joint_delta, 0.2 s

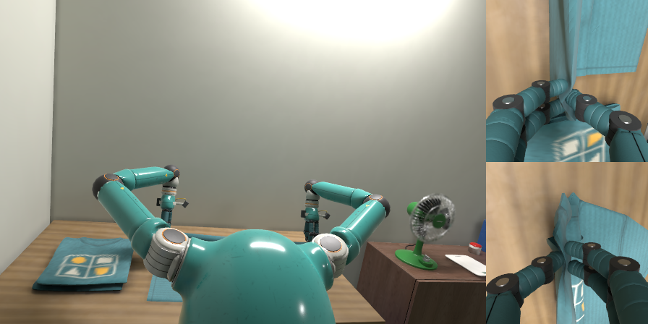R joints 138 89 -106 94 120 -101 -148, 456 -362 134, -32 2 -95, -95 4 32, 1, tips 0 -11 146, 12 6 147, -12 7 147. L joints 126 72 -86 90 -61 104 -137, 489 245 134, -32 1 -95, -95 5 32, 0, tips 0 6 146, 12 -7 147, -12 -7 146. Torso joints 356. Base. Camera -681 251 669, 96 -23 -18, -21 -97 14

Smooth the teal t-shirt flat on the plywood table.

R497464461453510522469499t500524487i500483491m500482491 L483469493450489499473500t500477487i500519491m500517491 B500500500
